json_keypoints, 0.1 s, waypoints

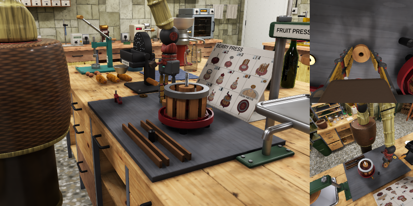R 609 -101 865, 0 1 -100, 0 -100 -1, 51. Base. Camera -98 -1048 1234, 53 79 -31, 83 -56 0
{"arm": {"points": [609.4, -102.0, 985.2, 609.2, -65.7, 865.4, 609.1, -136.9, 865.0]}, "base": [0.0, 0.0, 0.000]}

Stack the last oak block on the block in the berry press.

{"arm": {"points": [609.2, -101.2, 1005.2, 609.2, -70.2, 885.2, 609.0, -132.4, 885.2]}, "base": [0.4, -0.2, 0.000]}
